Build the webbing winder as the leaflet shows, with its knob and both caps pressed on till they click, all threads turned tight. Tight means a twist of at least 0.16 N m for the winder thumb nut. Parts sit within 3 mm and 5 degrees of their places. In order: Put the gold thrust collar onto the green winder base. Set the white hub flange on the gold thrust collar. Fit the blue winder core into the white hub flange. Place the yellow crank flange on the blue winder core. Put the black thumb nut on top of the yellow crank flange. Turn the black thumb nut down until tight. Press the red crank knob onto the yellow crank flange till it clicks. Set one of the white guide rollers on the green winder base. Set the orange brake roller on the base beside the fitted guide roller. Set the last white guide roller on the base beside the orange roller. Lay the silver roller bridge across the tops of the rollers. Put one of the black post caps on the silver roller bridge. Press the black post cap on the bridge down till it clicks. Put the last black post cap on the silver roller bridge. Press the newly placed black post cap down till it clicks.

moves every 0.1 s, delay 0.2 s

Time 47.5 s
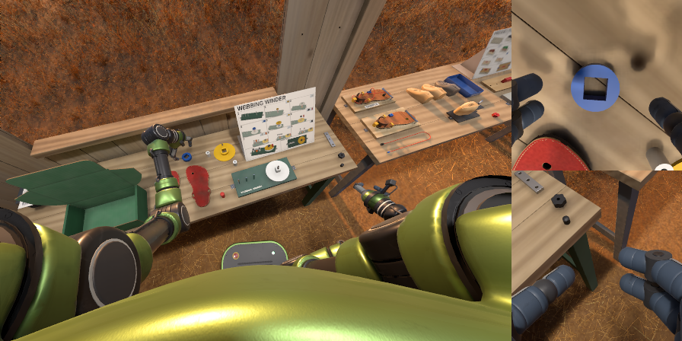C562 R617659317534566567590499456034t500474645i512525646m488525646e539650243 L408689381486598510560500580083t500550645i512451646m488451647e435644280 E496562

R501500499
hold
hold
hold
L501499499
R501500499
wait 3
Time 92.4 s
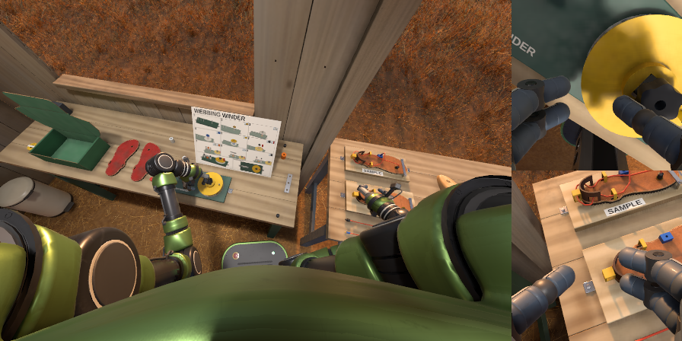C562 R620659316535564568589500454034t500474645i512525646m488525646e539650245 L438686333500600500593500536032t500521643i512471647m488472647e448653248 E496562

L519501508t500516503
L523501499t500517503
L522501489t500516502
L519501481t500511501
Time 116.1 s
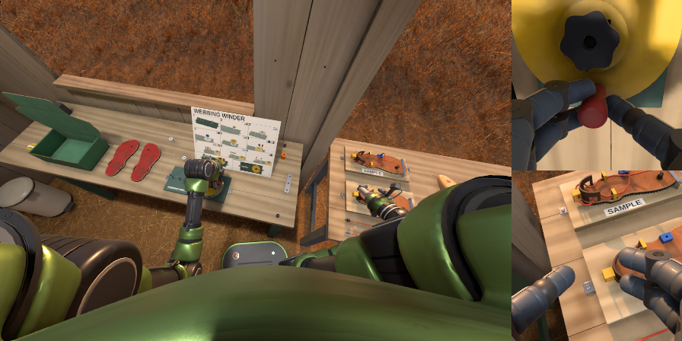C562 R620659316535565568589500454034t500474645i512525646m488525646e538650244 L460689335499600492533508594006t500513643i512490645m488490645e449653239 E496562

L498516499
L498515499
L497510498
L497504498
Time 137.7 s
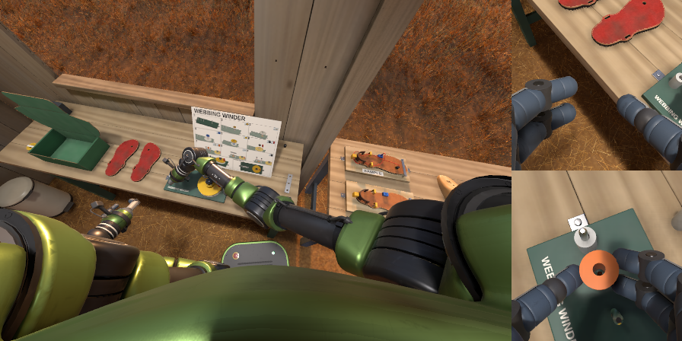C562 R408688344449580530549498587020t500482645i512520646m488518646e513631289 L381658297455565562581499559031t500525646i512477647m488477646e473650239 E496562

R501515499
R501517499
R501516499
R501514499
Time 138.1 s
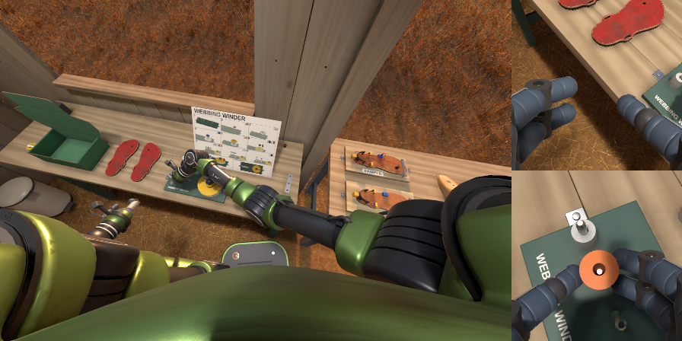C562 R408693344448580530549499587020t500482645i512520646m488518646e512630290 L381658297455565562581499559031t500525646i512477647m488477646e473650239 E496562

R501511499
hold
hold
hold
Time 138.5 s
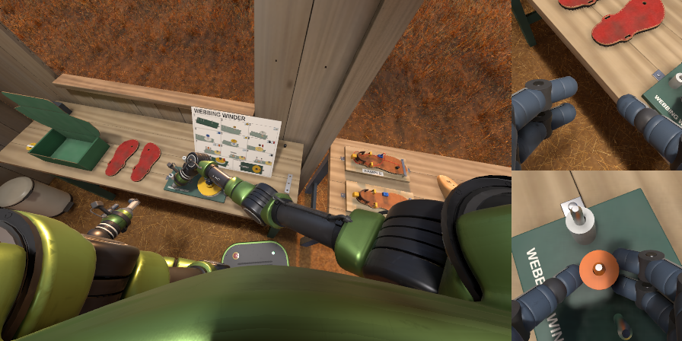C562 R408698344448580530549499587020t500482645i512520645m488518646e511628291 L381658297455565562581499559031t500525646i512477647m488477646e473650239 E496562

R501501499t500507498i500495499m500493498
R501502499t500503500i500498500m500498500
Rt500499500i500501500m500501500
R501501499t500498500i500502500m500502500
R501500499t500497500i500504500m500504500
R502499499t500496500i500505500m500505501
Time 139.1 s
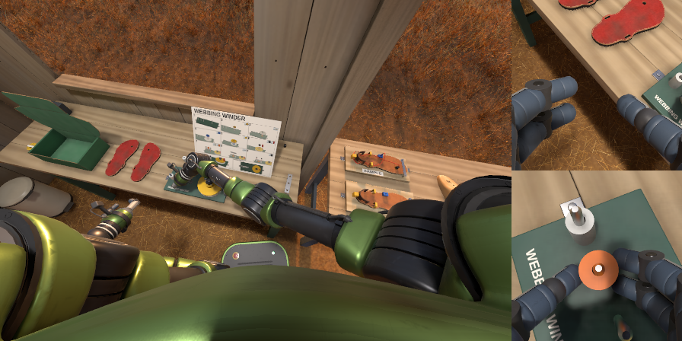C562 R408698344448580530549499587021t500481646i512520646m488519646e510628291 L381658297455565562581499559031t500525646i512477647m488477646e473650239 E496562

R502493499t500493500i500506501m500508501
R502486499i500503501m500509501
R501477499
R501473499m500502500
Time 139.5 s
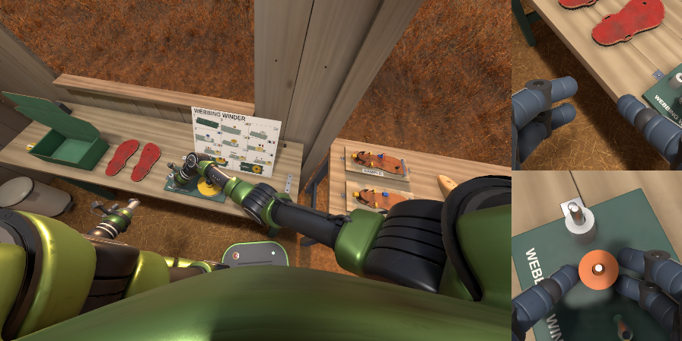C562 R408697344449580530549499587030t500476646i512525646m488522646e511628291 L381659297455565562581499559031t500525646i512477647m488477646e473650239 E496562

R501474499
R501477499
R501485499m500499500
hold
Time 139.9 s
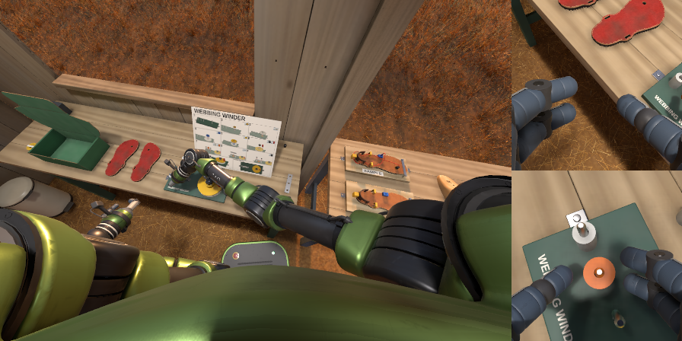C562 R408689344448580530549499587038t500472646i512526647m488528646e513630289 L381658297455565562581499559031t500525646i512477647m488477646e473650239 E496562

R501497499
hold
hold
hold
hold
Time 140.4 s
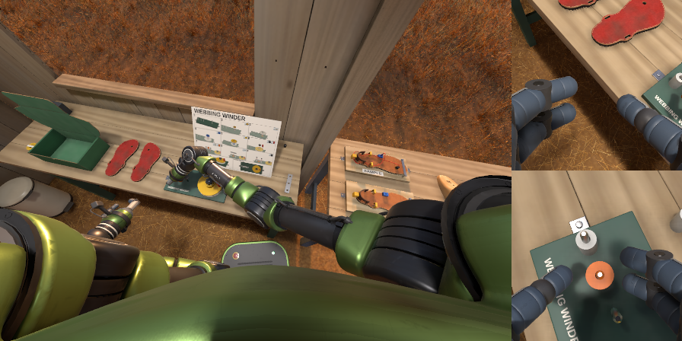C562 R408686344448580530549499587037t500472646i512526647m488527646e513631289 L381658297455565562581499559031t500525646i512477647m488477646e473650239 E496562

hold
R501498499
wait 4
L501502499
Re500507500 L501506499e500507500
R501498499e501514499 L501512499e500513500
Re501520499 L501516499e499519500
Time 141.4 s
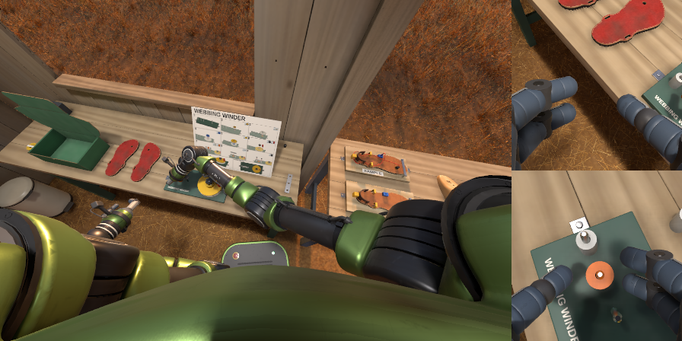C562 R408685344448580530549499587037t500472646i512526647m488527646e513631289 L381659297455565562581499559031t500525646i512477647m488477646e473650239 E496562

Re501522500 L501519499e499521500
Re500522500 L501520499e499522500
R501499499e500521500 L501520499e500521500
Re499518501 L501517499e500519500
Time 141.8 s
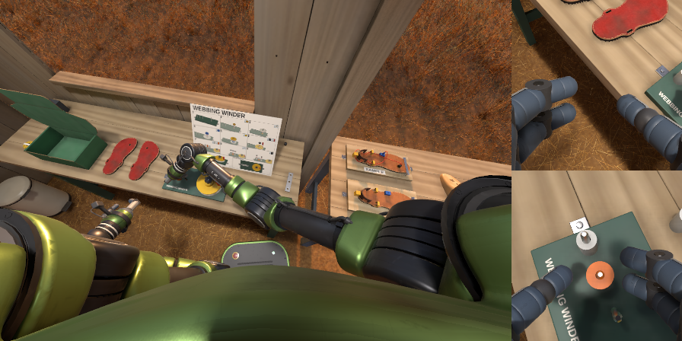C562 R408680344448580530549499587037t500472646i512526647m488527646e513631289 L381659297455565562581499559031t500525646i512477647m488477646e473650239 E496562

R501500499e499513501 L501513499e500514500
Re499508501 Le500509500
hold
L501500499
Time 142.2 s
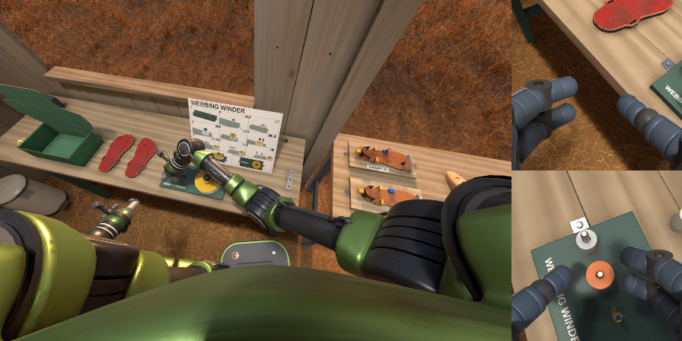C562 R408673344448580530549499587037t500472646i512526647m488527646e514631289 L381659297455565562581499559031t500525646i512477647m488477646e473650239 E496562

hold
hold
R509491506500502500500 L505500511499503500500t500505500i500495500m500495500
R517483514500504500500 L509501524499506500500t500511500i500489500m500489500
R528473522500507500500 L514502538498509499500
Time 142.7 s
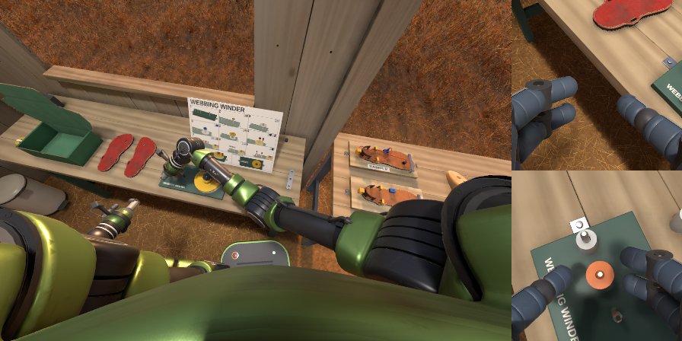C562 R408673344448580530549499587037t500472646i512526647m488527646e513631289 L381659297455565562581499559031t500525646i512477647m488476646e473650239 E496562

R535468526499508500500 L517503546498511499500
R541464528499509500500 L519503553497513499500
R544462528499510500500 L520504556497514499500
R545460527499510499500 L521505558497514498500
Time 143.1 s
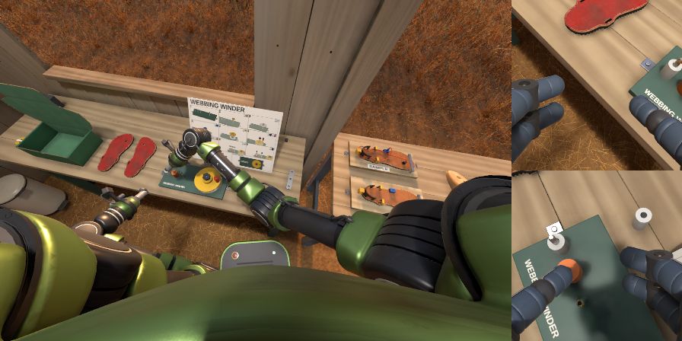C562 R418664352451580533556499583037t500472646i512526647m488527646e517633290 L386660311463567564586500550052t500535646i512466647m488466647e468651236 E496562

R545458526499510499500 L521506559497514498500
R545458526499510499500 L521506559497514498500
R545458526499510500500 L521507559497514499500
R545458527500509500500 L521508558497514499500
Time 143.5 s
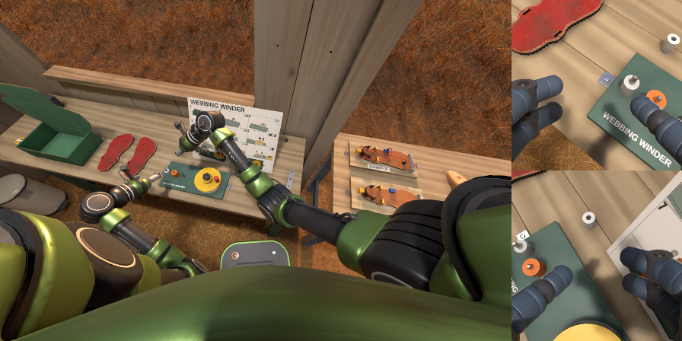C562 R433650362456581538565500576037t500472646i512526647m488527646e523634293 L392662331475570567594500535053t500535646i512466647m488466646e456653238 E496562

R545458527500509500500 L521509558497514499500
R546459527500508499500 L521510558497514499500
R547461527499509499500 L520512557497514500500
R548463527499509500500 L519514552497513500500
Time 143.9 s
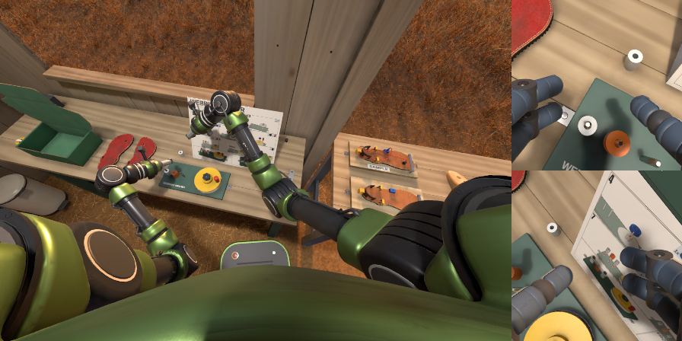C562 R448636371460581542573501568037t500472646i512526647m488527646e527633298 L399665352487573567598500519053t500535646i512466647m488466646e445653248 E496562

R550466527499509500500 L517516545497512500500
R552470527500509500500 L513518534498509500500
R554473528500509500500 L509518523499506500500
R556479528500509500500 L505512512
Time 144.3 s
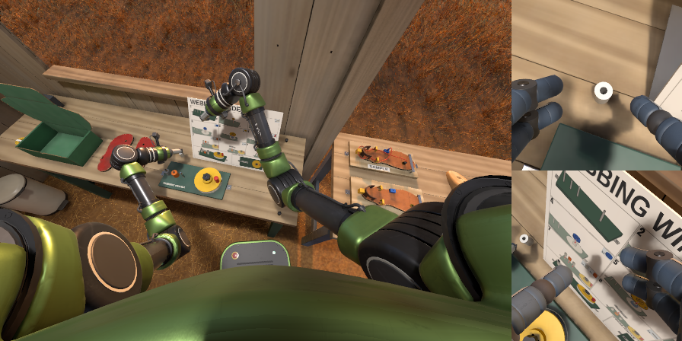C562 R465624381465582545580501560037t500472646i512526647m488527646e531630305 L406671369497576565600500504053t500535646i512466647m488466646e437650261 E496562

R558483528501509501500
R560489527501509501500 L501500500
R561494526501509501500 L501499499
R562500524501510501500
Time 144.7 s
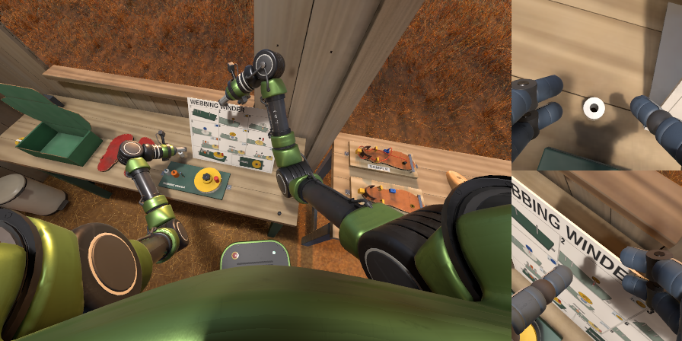C562 R484616392469582549586502551037t500472646i512526647m488527646e537627311 L407675374500576564600500501053t500535646i512466647m488466646e435649266 E496562

R563504522501510500500
R563508519502510500500
R564510515502510501500
R564512511502510501500
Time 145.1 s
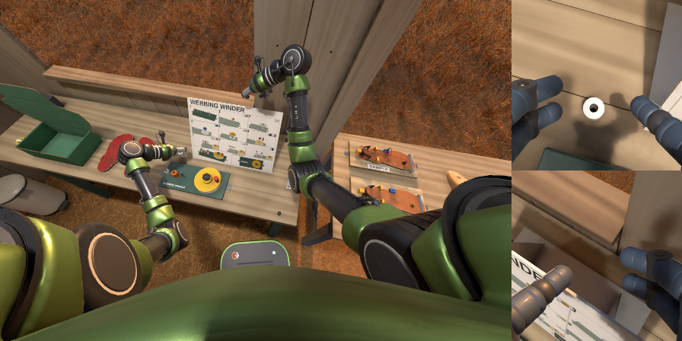C562 R505617401474581553591502541037t500472646i512526647m488527646e547627314 L407675374499576565600500501053t500535646i512466647m488466646e435649266 E496562

R561512507502510501500
R543509504
R522504501
hold
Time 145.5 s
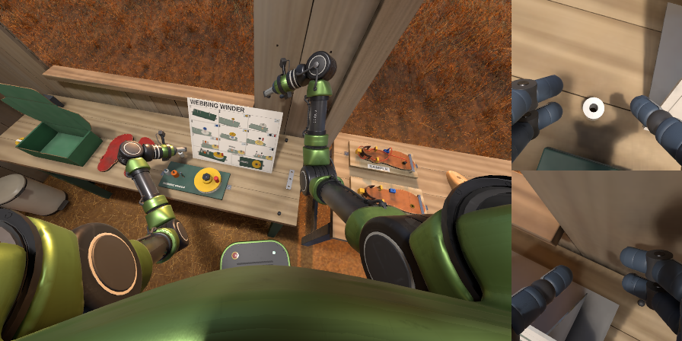C562 R526621405480579557595503531037t500472646i512526647m488527646e557630312 L407675374499576565600500501053t500535646i512466647m488466646e435649266 E496562

hold
hold
hold
hold
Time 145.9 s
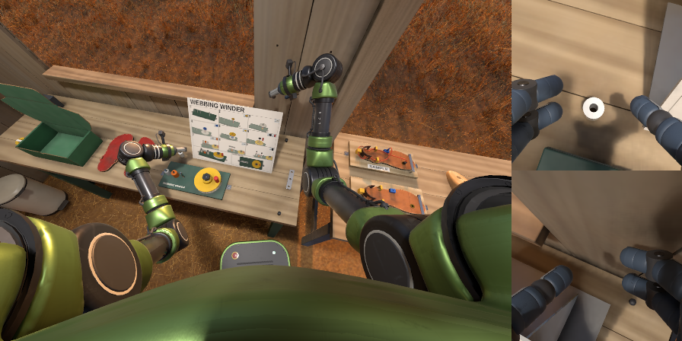C562 R529621406480579558596502529037t500472646i512526647m488527646e559631311 L407675374499576565600500501053t500535646i512466647m488466646e435649266 E496562

R522505496501504500500
R543510493501507500500
R560514487502510501500
R563513481502510501500
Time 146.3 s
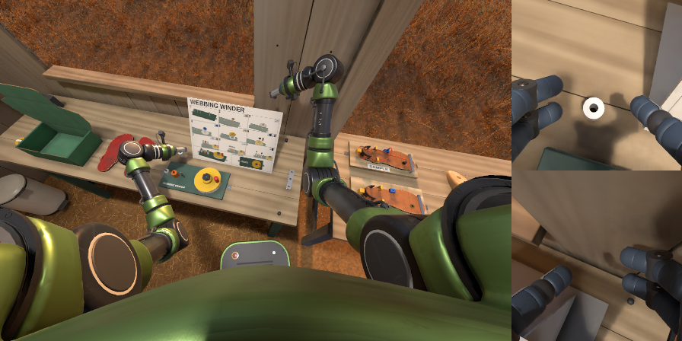C562 R533622405482579559596502527037t500472646i512526647m488527646e560632310 L407675374499576565600500501053t500535646i512466647m488466646e435649266 E496562

R560513474502510501500
R557512468502510500500
R554512463502510500500
R552512460502510500500
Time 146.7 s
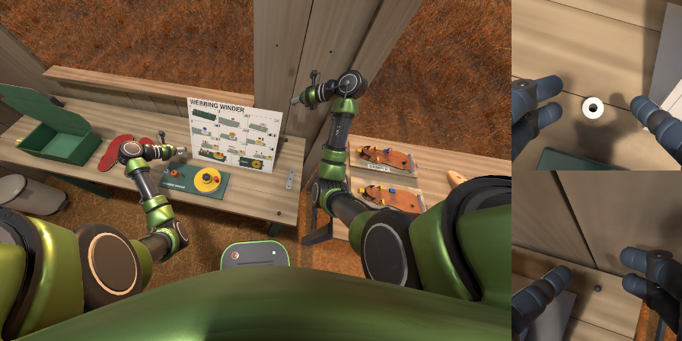C562 R554627399488577562599503516037t500472646i512526647m488527646e567638302 L407675374499576565600500501053t500535646i512466647m488466646e435649266 E496562

R550513457502510500500
R548514456502509500500
R548515456502509500500
R547517456502510499500
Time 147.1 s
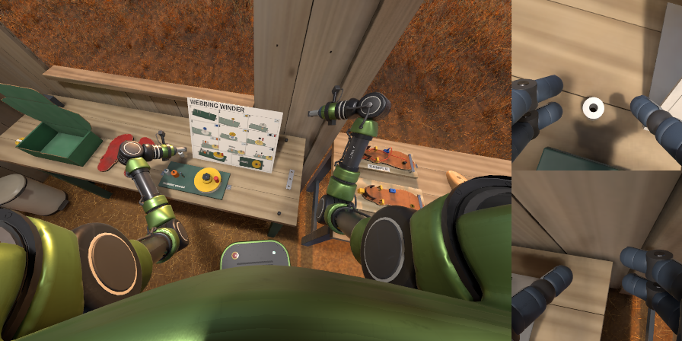C562 R572632386495576565600503504037t500472646i512526647m488527646e572644289 L407675374499576565600500501053t500535646i512466647m488466646e435649266 E496562

R547519457503510499500
R546521458503510499500
R546523458503510499500
R544524457503511499500
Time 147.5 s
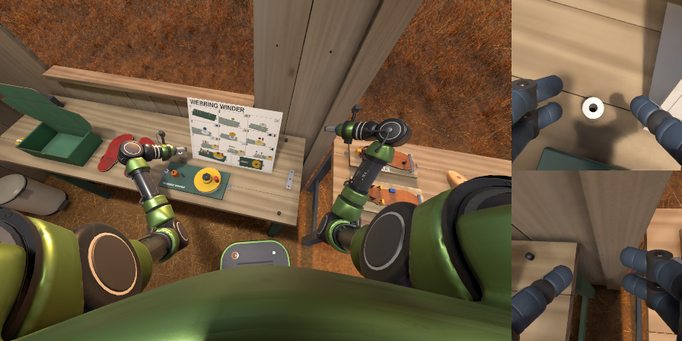C562 R589638372503573568600503493037t500472646i512526647m488527646e572649274 L407675374499576565600500501053t500535646i512466647m488466646e435649266 E496562

R542524454503511499500
R538523451503511498500
R532521446503511498500
R527519443503512498500
